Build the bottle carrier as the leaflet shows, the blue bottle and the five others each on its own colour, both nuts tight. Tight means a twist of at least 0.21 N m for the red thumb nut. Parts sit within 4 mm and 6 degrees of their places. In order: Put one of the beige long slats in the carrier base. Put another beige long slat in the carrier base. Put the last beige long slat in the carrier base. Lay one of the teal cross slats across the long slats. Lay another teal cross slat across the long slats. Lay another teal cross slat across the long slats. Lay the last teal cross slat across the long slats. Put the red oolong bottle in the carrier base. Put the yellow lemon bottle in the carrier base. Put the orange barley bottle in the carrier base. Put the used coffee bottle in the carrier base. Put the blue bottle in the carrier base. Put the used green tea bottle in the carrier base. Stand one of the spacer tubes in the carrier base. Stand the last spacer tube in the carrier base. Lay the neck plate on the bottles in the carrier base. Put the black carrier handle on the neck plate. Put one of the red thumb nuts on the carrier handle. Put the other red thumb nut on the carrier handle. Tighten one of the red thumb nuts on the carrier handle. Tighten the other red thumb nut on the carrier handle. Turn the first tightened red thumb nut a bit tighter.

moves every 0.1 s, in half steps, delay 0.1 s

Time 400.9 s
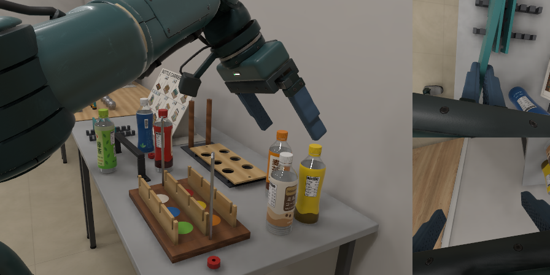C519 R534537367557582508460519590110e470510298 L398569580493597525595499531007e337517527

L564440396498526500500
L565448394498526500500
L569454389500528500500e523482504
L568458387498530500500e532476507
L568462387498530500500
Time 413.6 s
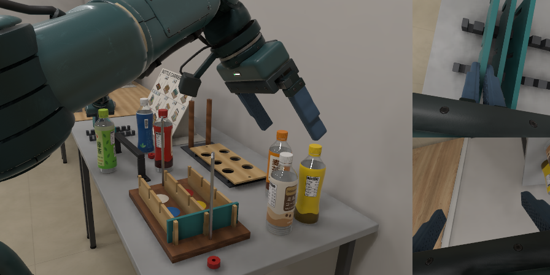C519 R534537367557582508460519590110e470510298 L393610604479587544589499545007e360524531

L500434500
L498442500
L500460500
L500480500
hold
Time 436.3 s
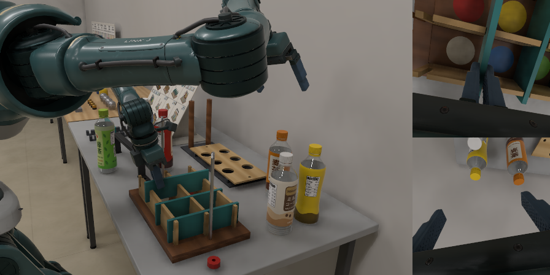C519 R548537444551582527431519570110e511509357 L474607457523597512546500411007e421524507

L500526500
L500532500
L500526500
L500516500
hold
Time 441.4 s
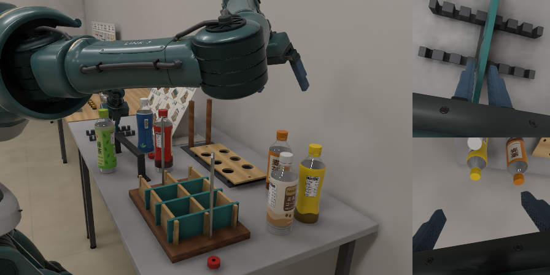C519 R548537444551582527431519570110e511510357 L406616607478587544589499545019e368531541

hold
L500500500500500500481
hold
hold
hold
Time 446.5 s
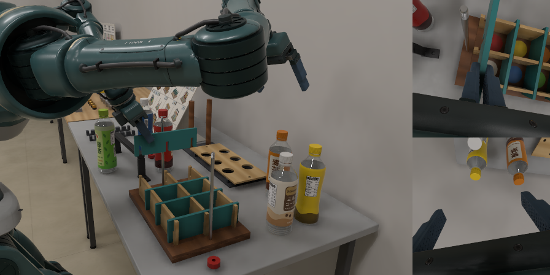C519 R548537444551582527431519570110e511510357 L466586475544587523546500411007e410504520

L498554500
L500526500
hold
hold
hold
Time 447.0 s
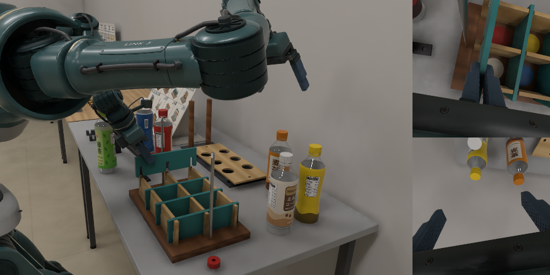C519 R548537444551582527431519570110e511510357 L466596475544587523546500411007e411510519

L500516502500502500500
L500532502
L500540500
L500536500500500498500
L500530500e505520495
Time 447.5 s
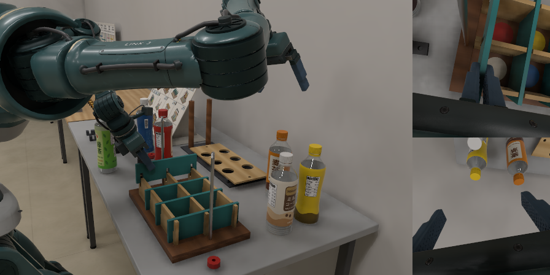C519 R548537444551582527431519570110e511510357 L466603475544587522546499411007e412515519

L500522500e505512495
L500512500
hold
hold
hold
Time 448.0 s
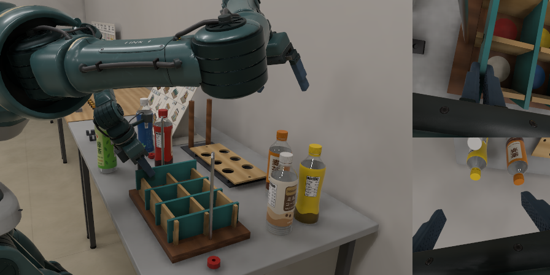C519 R548537444551582527431519570110e511510357 L466606475545587522546499411007e413517518

L500512500
L500526500
L500532500
L500526500
L500516500
hold
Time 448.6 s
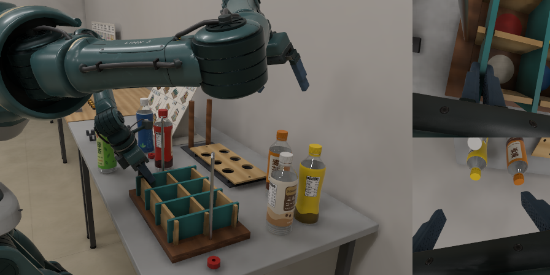C519 R548537444551582527431519570110e511510357 L466612475545587522546499411007e413522518

hold
hold
L500504500500500500510
L500504500500500500509
hold
hold
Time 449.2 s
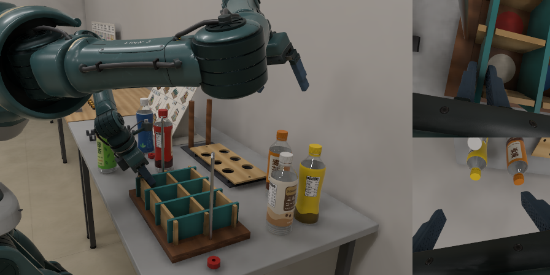C519 R548537444551582527431519570110e511510357 L466613475544587522546499411016e413522518

R490496504498504502500 L500488500
R476494512497514505500 L500468500e500470502
R450496527496528511460 L499450504
R424508541493540517460 L493440509500500502500
R403518553491550522460 L484434525499500504500
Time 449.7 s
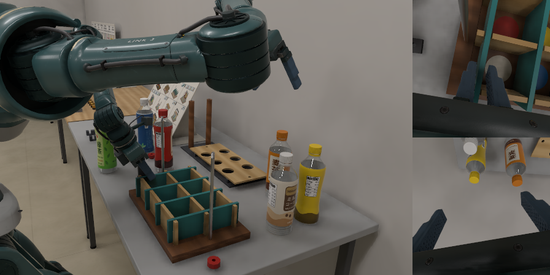C519 R540536447549585518441518579100e514506368 L465605475545587522546499411016e412515519

R390528559492558526460 L469430544497500507500
R385532564494560527500e504464623 L457426560497500509500e433424546
R386532568499562529500e489448613 L449424571498498511500e417418546
R391530573503564528500e482458609 L444422578496498513500e402422543
R396532580505564528500e479488607 L441422581496500513500e389432539
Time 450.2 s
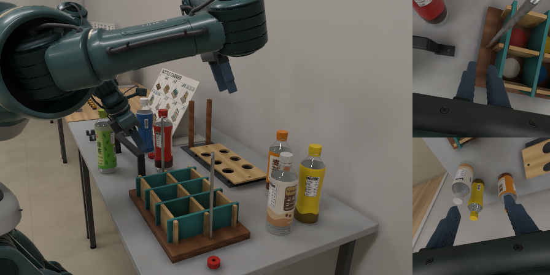C519 R512544464530595492485513598056e514497399 L455587489538590521546501411016e393496530

R401534589509562527500e478508601 L443420583496500513500e383440530
R407534599513562528500e475518593 L443422583496498513500e382452522
R416532605514564526500 L443422581496498513500
R423532612518564523500 L441422581498500514500
R433532619520562521500 L441422583498500514500
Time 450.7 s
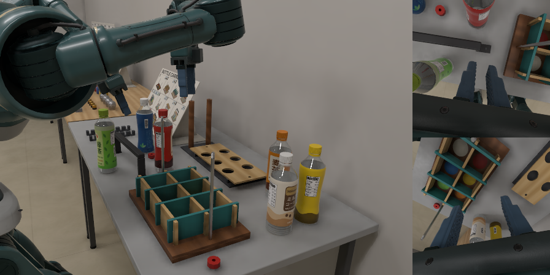C519 R488552488501600490538508592055e507501423 L440566510528594518546503411016e362485536

R440530624523560518500 L441422583496498513500
R446532625525560516500 L441422583496498513500
R450534624527558514500 L441422583496500515500e429496490
R457534609524552510500 L444428580498500514500e445494487
R470534586519540507500 L448438576498498512500
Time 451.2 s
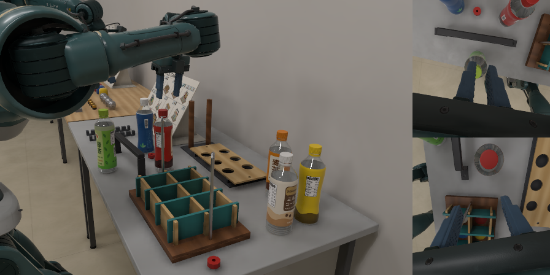C519 R472561519487598513579503561055e496508441 L425545531518597515545505411016e340484534

R483536556515526504500 L456456562498498511500
R494538527 L469476546499498508500
R503530508504504499500 L482492527501500506500
R504514501
hold
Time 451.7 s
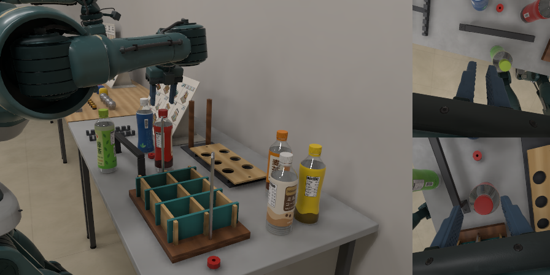C519 R468569529487597522588501547055e493513444 L417537543511598514545508411016e336486533

hold
R502500500 L500500500
hold
R502502500
R500512498
R502524498500500498500
R502534498
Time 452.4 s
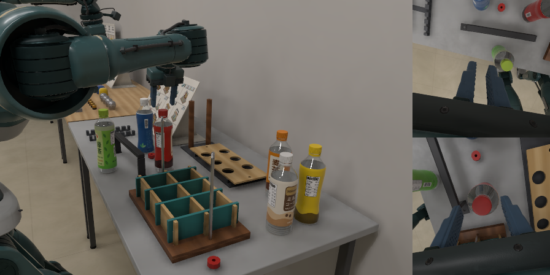C519 R468571529488597523588500547055e494514444 L417537543511598514546508411016e336486533

R500536498
R500532500
R500526500
R500516500
hold
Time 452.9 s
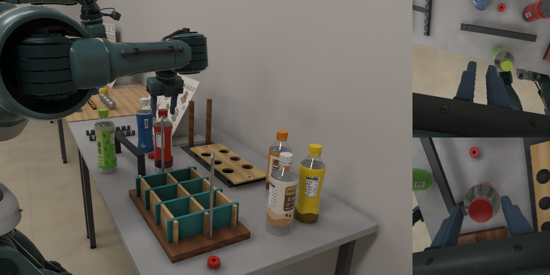C519 R468579529488597522588500547055e494518444 L417537543511598514546508411016e336486533

hold
R500500500498500500460
R500500500498500500460
R498500500500500500460
R500500500500500500460
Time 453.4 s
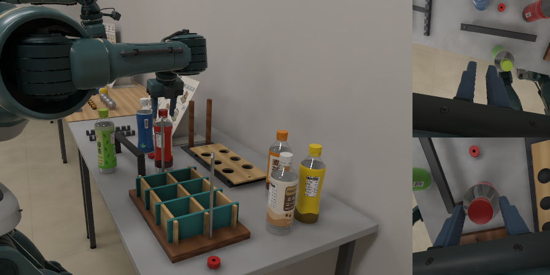C519 R468579529488597522588500547041e493518444 L417537543511598514546508411016e336486533

R500500500500500500463
hold
R500498500
R500488500
R500474500
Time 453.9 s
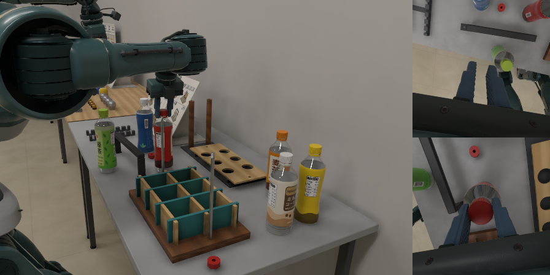C519 R468579529488597522588500547031e493517444 L417537543511598514546508411016e336486533

R500466500
R500464500
R500466500
R500472500
R500482500
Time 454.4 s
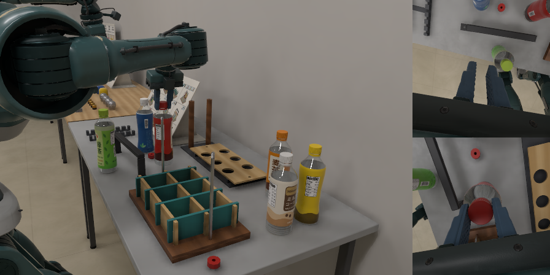C519 R468570529488597522588500547031e493513444 L417537543511598514546508411016e336486533

hold
hold
hold
R504478497
R513454492500502500500
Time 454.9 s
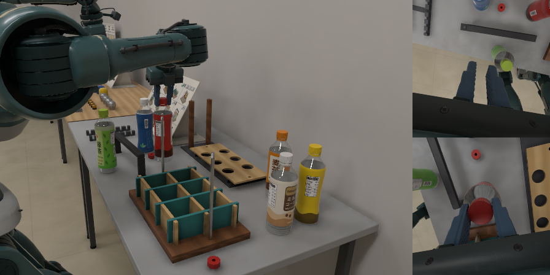C519 R468568528488597522588500547031e493512444 L417537543511598514546508411016e336486533

R538436475500510500500
R563436455500518500500
R586448435500526502500
R596468417500530502500
R582480397500534500500
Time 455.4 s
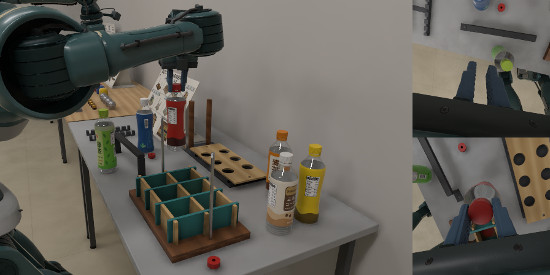C519 R486554516492597524595500531031e505505429 L417537543511598514546508411016e336486533

R557482381498536500500
R521484371498534500500
R497488371498532500500
R485498389498526500500
R486508415498520502500
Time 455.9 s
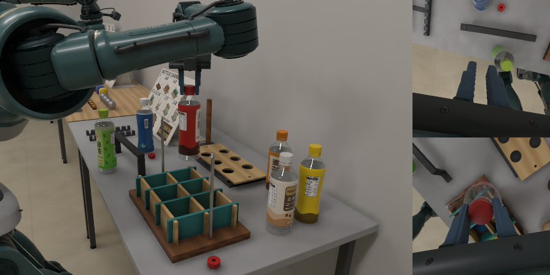C519 R492550484500597526600500502031e515503399 L417537543511598514546508411016e336486533

R490524451
R495532481498504500500
R497526496
hold
hold
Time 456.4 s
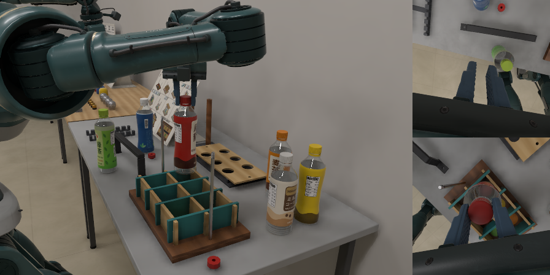C519 R490556478501597525600500497031e516505394 L417537543511598514546508411016e336486533

hold
R500514500
R498530498
R498538498
R500538500
R500544500
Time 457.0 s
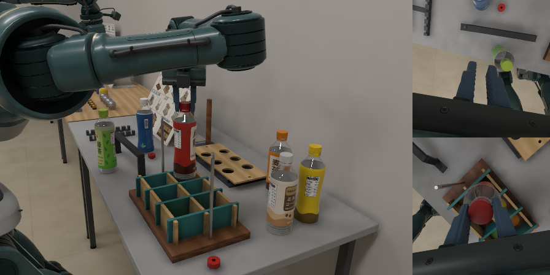C519 R490561478501597525600500497031e517508394 L417537543511598514546508411016e336486533

R500552500e502514500
R500546498
R500532500
R500524500
R500520500
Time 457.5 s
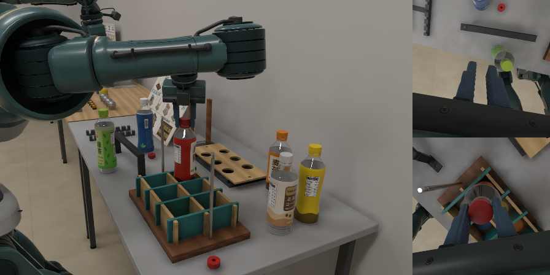C519 R490572478500597525600500497031e517511394 L417537543511598514546508411016e336486533

R500512500
R500504500
hold
hold
R500502500500500500515
hold
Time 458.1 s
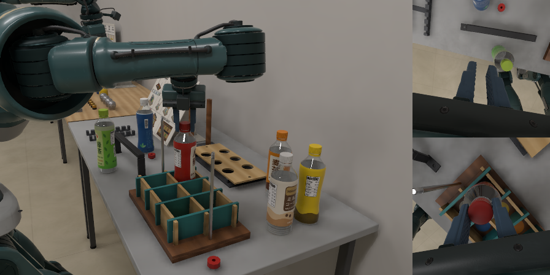C519 R490574478501597525600500497031e517512394 L417537543511598514546508411016e336486533

hold
hold
R500488500
R500468500
R506452499502502500500
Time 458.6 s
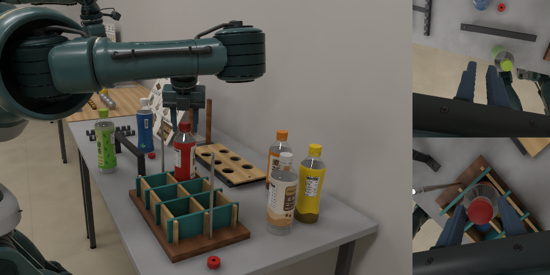C519 R490573478501597525600500497046e517511394 L417537543511598514546508411016e336486533

R512450496500504500500
R533458490500512500510
R562474484500522500500
R593486476500532500500
R616494468500540500500
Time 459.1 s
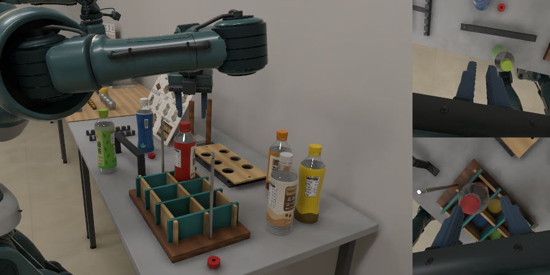C519 R499563475504597525599500486056e517509387 L417537543511598514546508411016e336486533

R626500465500544500500e499502456
R630502462500546500500e498502464
R630502464500546500500e498502478
R630504464498546500500e500506490
R630504464500546498500e499500496
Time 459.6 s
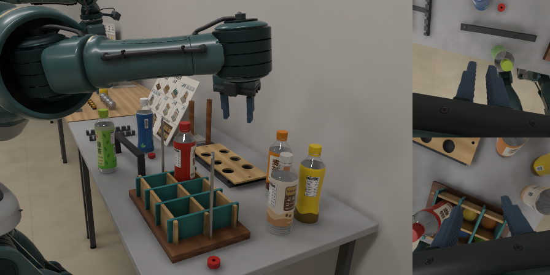C519 R532563466512597522585501448056e517510380 L417537543511598514546508411016e336485533

R630504462500546498500e501502508
R630502462500546498500e503504520
R624504465500544498500e503504528
R610512469500538498500
R585520476500530498500
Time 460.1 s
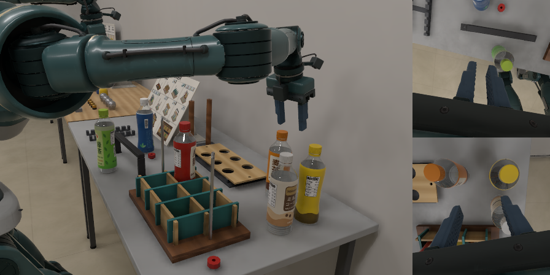C519 R566564457520597514558500418056e517511385 L417537543511598514546508411016e336486533

R555528487500520498500
R526534496
R506530501
R500516502
hold
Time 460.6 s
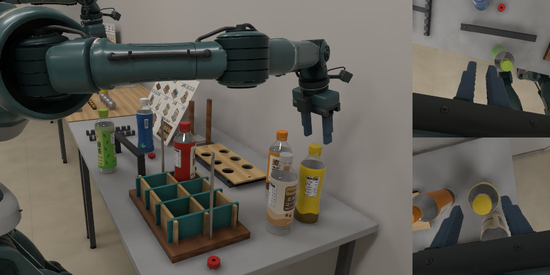C519 R575571454522597512548500412056e517514388 L417537543511598514546508411016e336486533

hold
R498500500
hold
hold
R500518500500502500500
R498536498
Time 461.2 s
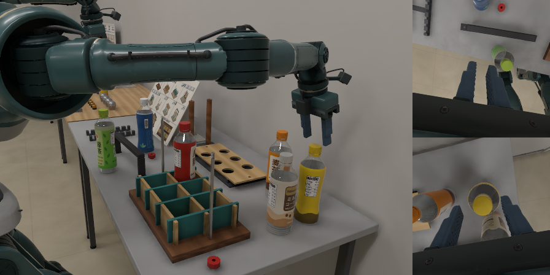C519 R575572454522597512547500412056e517514388 L417537543511598514546508411016e336486533

R498546498
R500538500
R500524500
hold
hold
